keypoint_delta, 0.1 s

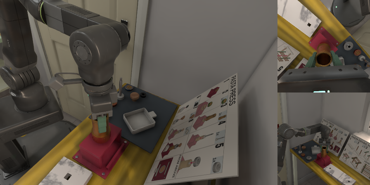R -73 357 294, 0 100 0, -33 0 94, 47. Base. Camera 515, 7 63 77, 99 -11 0

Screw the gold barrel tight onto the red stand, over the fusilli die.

R500500499471500510529499496 B500500500
